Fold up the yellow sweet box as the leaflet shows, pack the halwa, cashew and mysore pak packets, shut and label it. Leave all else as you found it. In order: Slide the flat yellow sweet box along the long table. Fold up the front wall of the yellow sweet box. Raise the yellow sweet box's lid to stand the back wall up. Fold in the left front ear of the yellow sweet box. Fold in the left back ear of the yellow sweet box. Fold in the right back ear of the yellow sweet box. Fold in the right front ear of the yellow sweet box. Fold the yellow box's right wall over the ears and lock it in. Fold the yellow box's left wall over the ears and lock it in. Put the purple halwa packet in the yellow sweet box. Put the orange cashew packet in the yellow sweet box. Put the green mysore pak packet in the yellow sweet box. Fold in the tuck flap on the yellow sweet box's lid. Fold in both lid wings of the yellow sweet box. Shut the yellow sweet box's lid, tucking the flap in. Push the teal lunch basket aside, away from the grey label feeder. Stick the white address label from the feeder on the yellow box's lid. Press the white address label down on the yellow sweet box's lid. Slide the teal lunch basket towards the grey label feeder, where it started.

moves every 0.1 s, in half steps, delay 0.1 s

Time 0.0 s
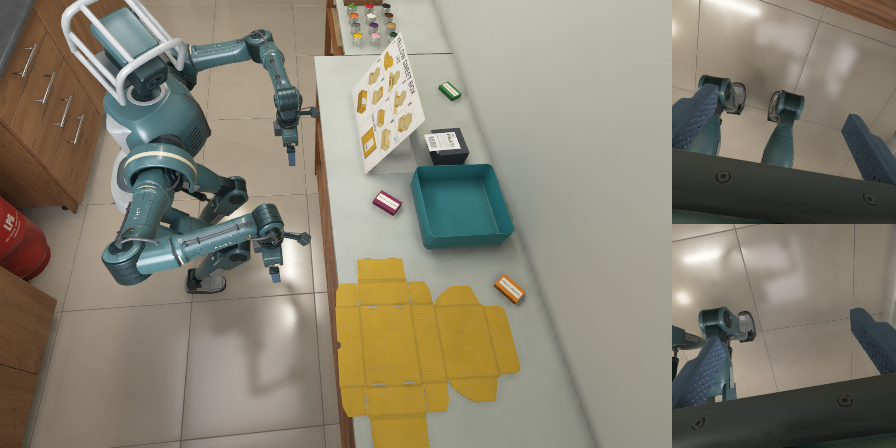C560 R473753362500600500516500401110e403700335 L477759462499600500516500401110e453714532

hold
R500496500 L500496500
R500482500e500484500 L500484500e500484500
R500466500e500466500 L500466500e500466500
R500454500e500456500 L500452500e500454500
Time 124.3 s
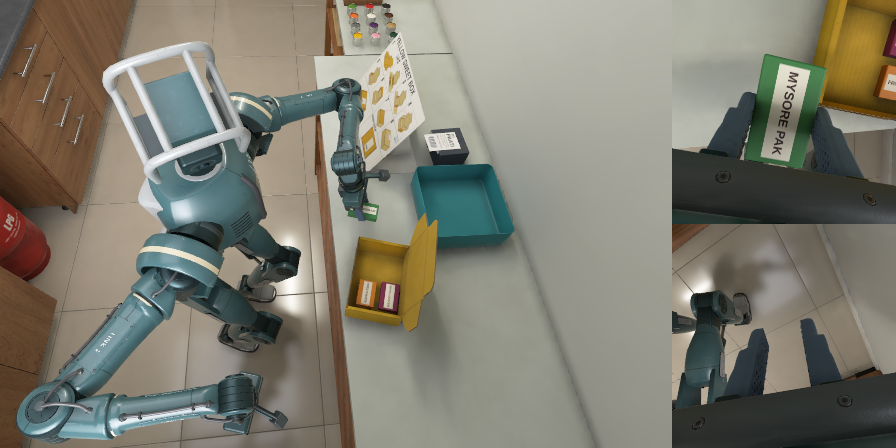C560 R467752270500600500480500402030e392694262 L537750395531595495481501402049e524711469

L548510407497500497500e526496415
L547512408497498497500
L545510412499498496500
L529504445
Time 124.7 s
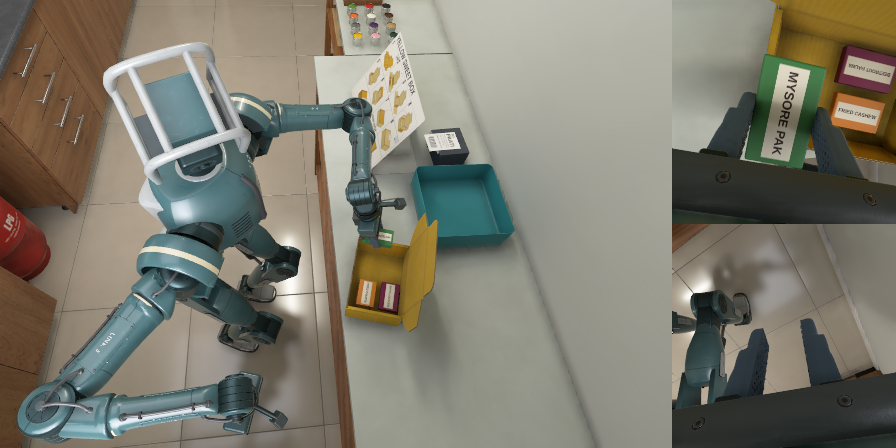C560 R467752270500600500480500402030e392695262 L547752375533594494482500402049e528711450

L511500482
hold
hold
hold
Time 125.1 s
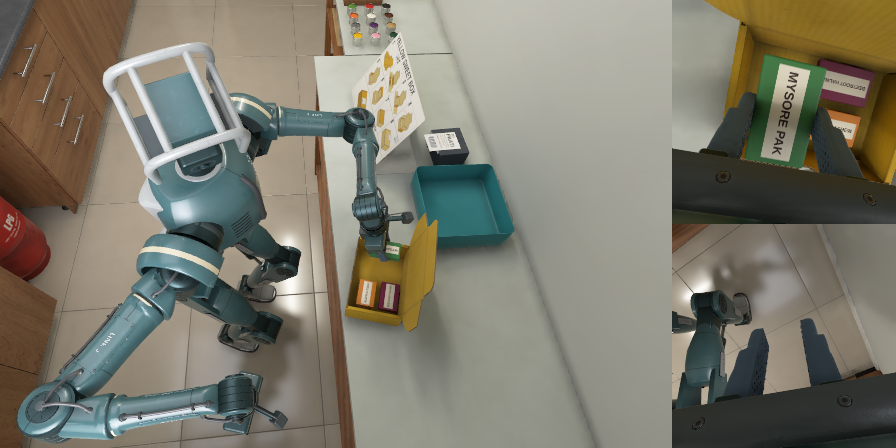C560 R467752270500600500480500402030e392695262 L550753370534594494482500402049e529711448

hold
hold
L500498503
hold
hold
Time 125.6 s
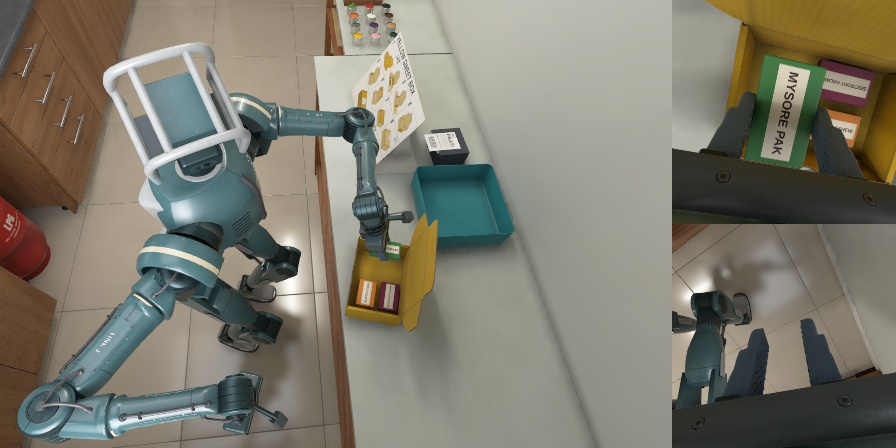C560 R467752270500600500480500402030e392695262 L550753370534594494482500402049e529711448

hold
L497530500
L497560500500502500500
L496574501
L499570501
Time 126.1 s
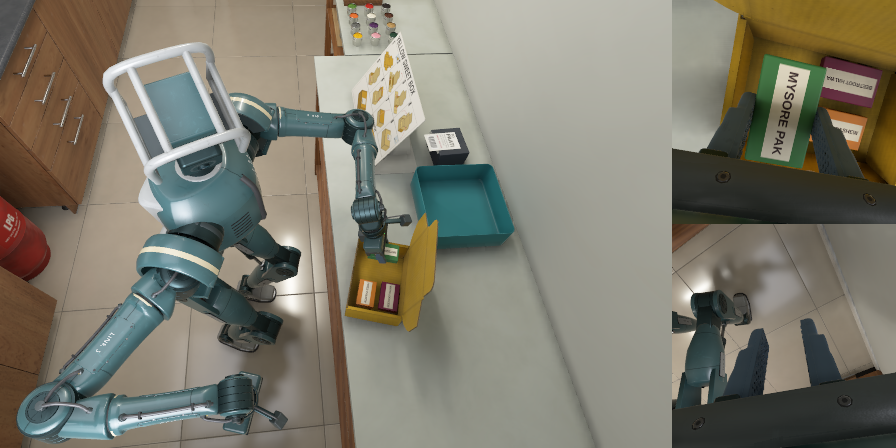C560 R467752270500600500480500402030e392695262 L549763370534594494481500402049e528717449

L500568500
L500562500e494524502
L500552500
L500542500
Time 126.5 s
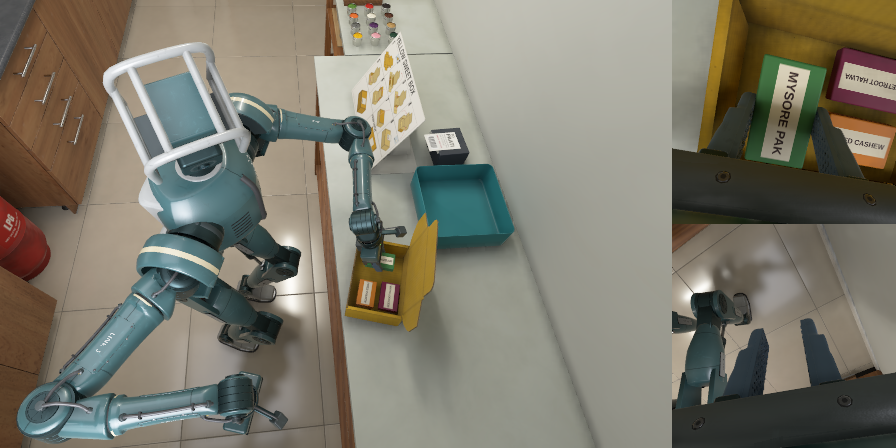C560 R467752270500600500480500402030e392694262 L549775370534594494481500402049e527723449

L500536500
L500530500
L499518501
hold
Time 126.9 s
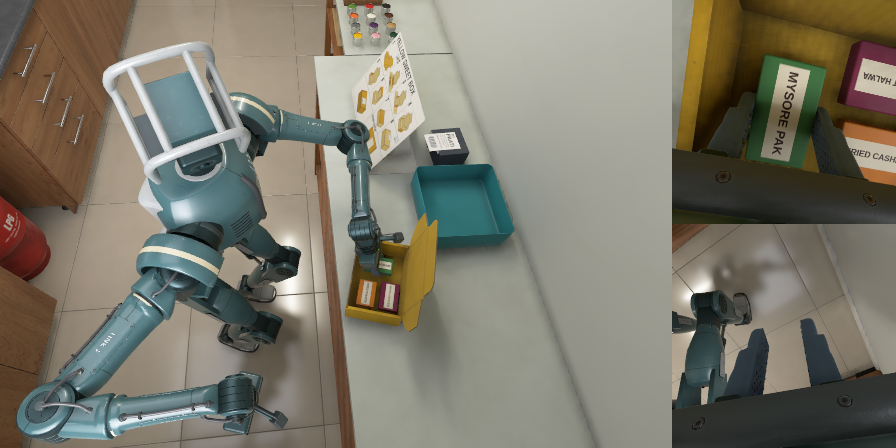C560 R467752270500600500480500402030e392694262 L549782371534594494481500402049e526726449

L500498500
hold
L500500500500500500510
L500500500500500500509
L500498500
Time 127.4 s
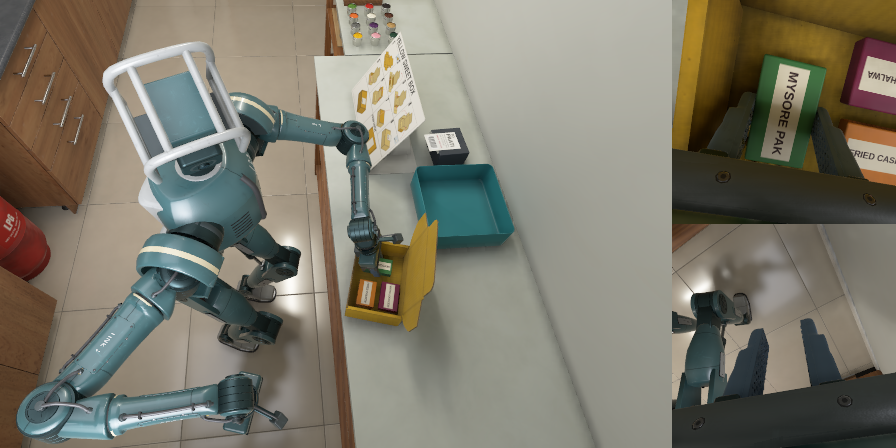C560 R467752270500600500480500402030e392694262 L549782371534594494481500402054e526726449

hold
hold
hold
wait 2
R543490515507482493510 L490460501
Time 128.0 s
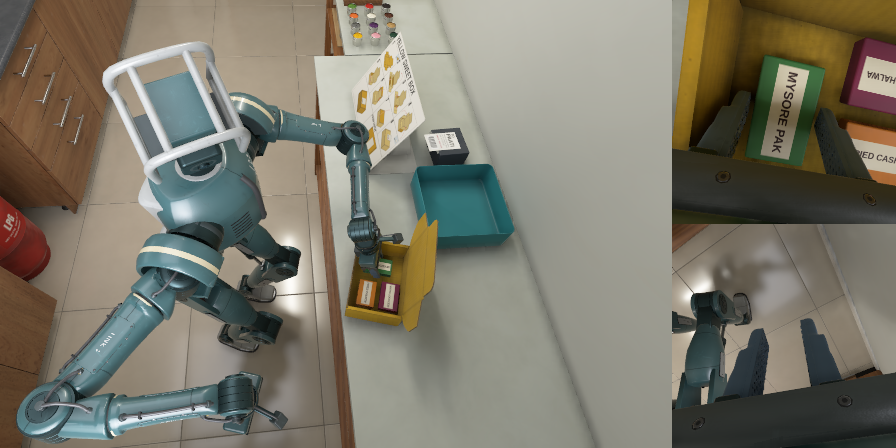C560 R467752270500600500480500402030e392694262 L549782371534594494481500402058e526726449

R588482529514464485500 L481418503
R607478536517456483500 L487398503e511448503
R605476537517456483500 L494400502500502500500e510448502
R605476537517456480500 L494402508496514498500e506450522
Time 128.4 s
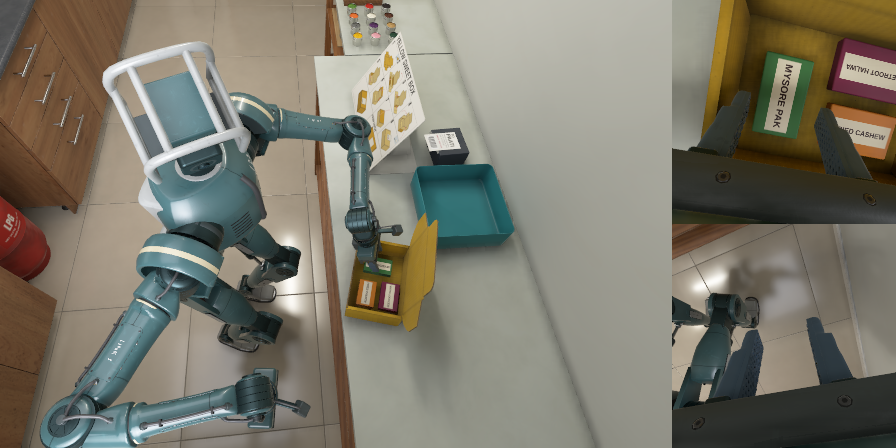C560 R484749276508599511506511401040e409700255 L547766371534594494481500402058e528717450

R604478536517458480500 L488410519490528498500
R603476537517458483500 L483416529489540497500
R601474539517456483500 L480420534486548496500
R601476539518456481500 L478424536485552495500
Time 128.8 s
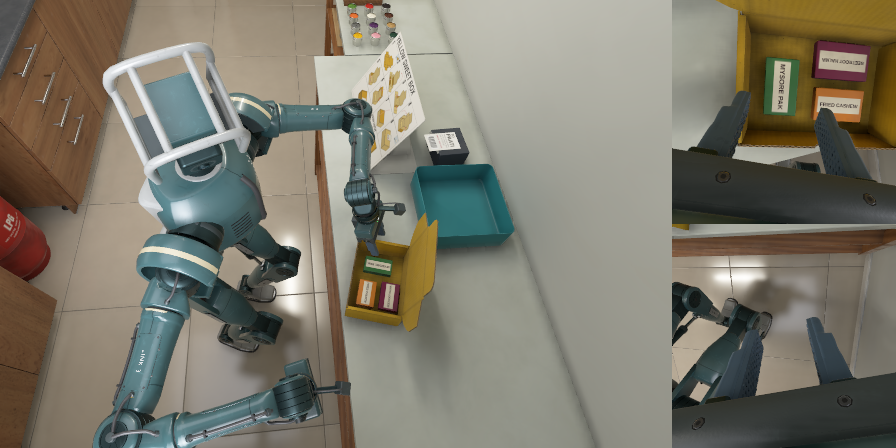C560 R506743284515595527539520410040e429707252 L544746376533592479459494409058e526710463

R601476539517458480500 L485428535483554493500
R600476537515458481500e597514516 L514438522485554495500
R598476536515458481500e602510525 L545448511485554495500
R600476537517456483500e606510535 L565452504485554495500
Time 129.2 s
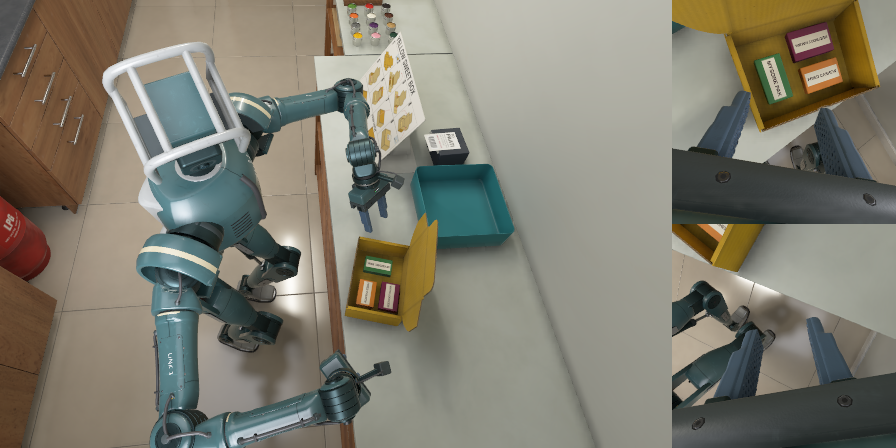C560 R527738292516589544568522430040e451710255 L544732382524587457427487433058e521708477

R600476537517456483500e606506545 L572454503483554493500
R597476537518458481500 L574456502483554493500
R594476534515460481500 L572458500483552493500
R583478530514464482500 L562464501486546494500
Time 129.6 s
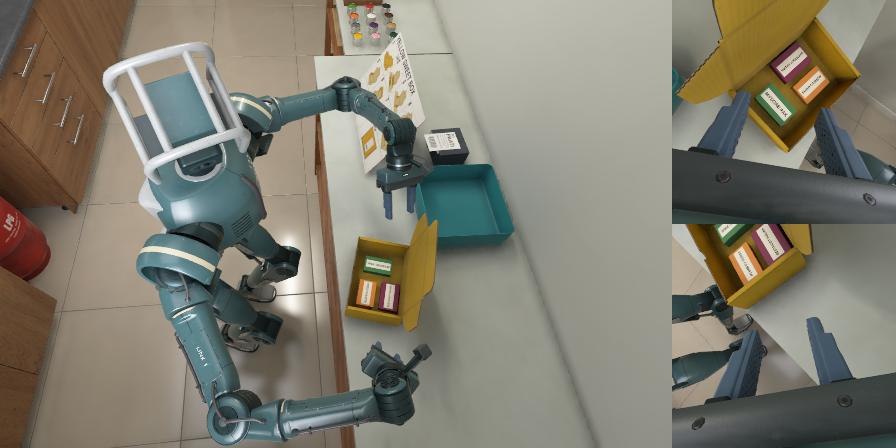C560 R549733300510580559589520459040e475710267 L559722382506580440407483468058e522709473

R571480525512468487500 L552468502488540495500
R558484520511474488500 L548470503490536495500
R536492513506484492500 L551470503490536495500
L551470503489536494500
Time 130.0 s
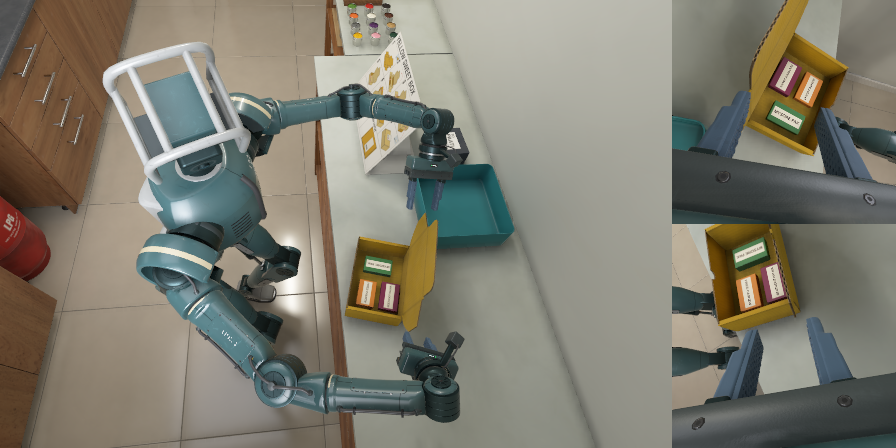C560 R563729306503574568597513481040e490705282 L571715382489574434401485499058e526706462

R502500496 L545472503490532495500
L525484502495520497500
hold
L503502503
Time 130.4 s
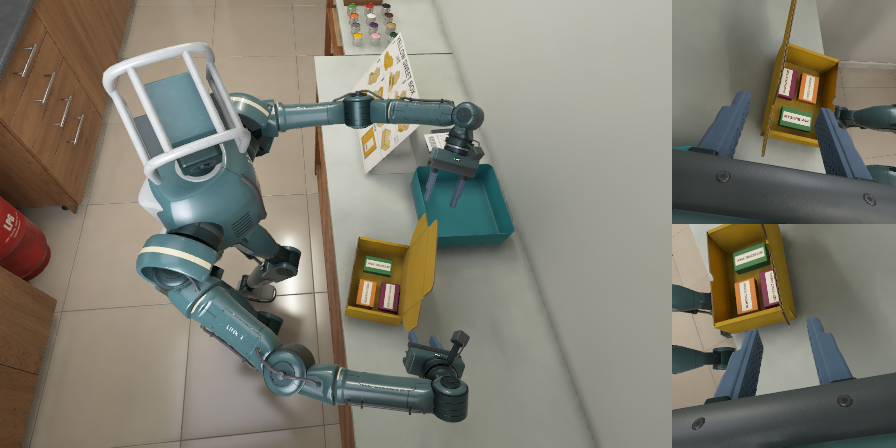C560 R564729305503574568598512482040e490705282 L578710383478570432403488519058e528701452

L501500501500498500500
hold
hold
hold
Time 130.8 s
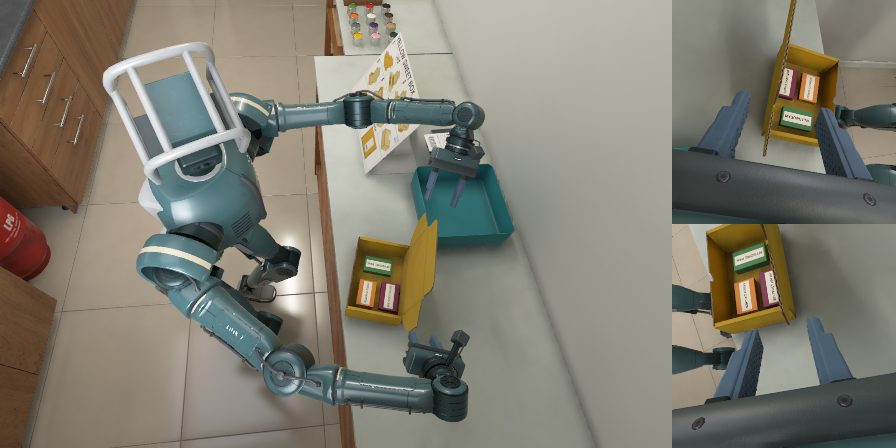C560 R564729305503574568598512482040e490705282 L578710383478570432402488518058e528701452

R499500499
hold
hold
R500502503500500500497 L500504497500500500475
R502516514500500500496 L498516483
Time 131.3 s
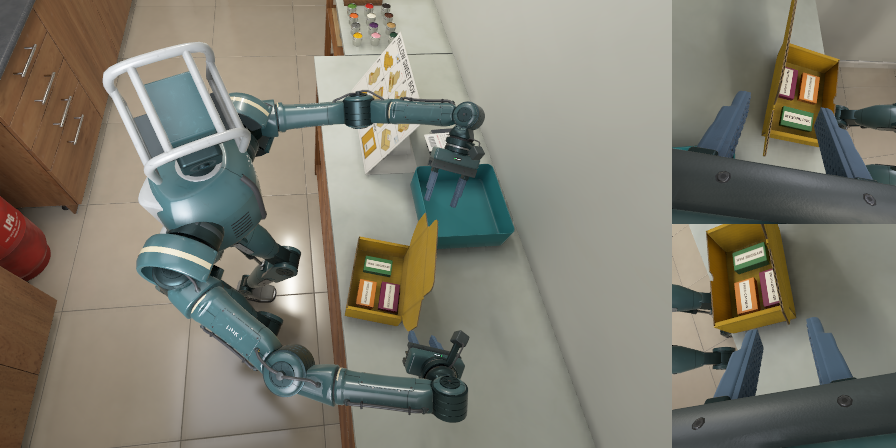C560 R564729305503574567598512482040e490705282 L578710383479570432402488518058e528701452

R504532526500502500500 L494530466
R505542533 L491536460
R504542534 L490538461
R502540536 L488538462
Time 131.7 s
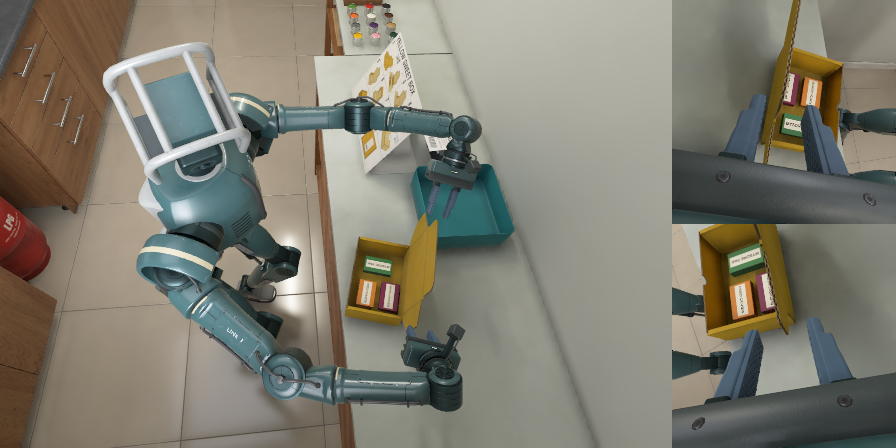C560 R564736312504574568597512481036e489711281 L576717375478570432402488518033e529706450

R501536534500500500497 L488536465e502518493
R500522521 L493522477e500508497
R501508507
L500500500
